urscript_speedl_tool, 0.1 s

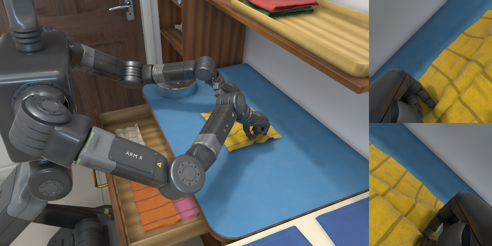R 228 682 801, 7 100 3, 90 -8 44, 0, tips 15 37 124, 17 51 124, 7 45 63, -11 43 56, -22 42 51. L 173 695 993, 3 100 0, -98 3 -18, 37, tips 15 -2 124, 15 -64 126, 7 -44 74, -10 -40 66, -22 -39 59. Base. Camera 1470, -2 61 79, 100 3 0

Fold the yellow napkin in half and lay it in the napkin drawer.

speedl(in_tool([0.000, 0.000, 0.000, 0.00, 0.00, 0.00]), a=5) # right
rq_move(255) # right
set_thumb([0.000, 0.000, 0.000]) # right
set_index([0.000, 0.000, 0.000]) # right
set_middle([0.000, 0.000, 0.000]) # right
set_ring([0.000, 0.000, 0.000]) # right
set_little([0.000, 0.000, 0.000]) # right
speedl(in_tool([-0.002, -0.010, -0.002, 0.00, 0.00, 0.00]), a=5) # left
rq_move(255) # left
set_thumb([0.016, -0.161, -0.040]) # left
set_index([0.027, 0.142, -0.067]) # left
set_middle([0.000, 0.000, -0.016]) # left
set_ring([0.000, 0.000, -0.015]) # left
set_little([0.004, 0.000, -0.010]) # left
set_base([0.000, 0.000, 0.00])
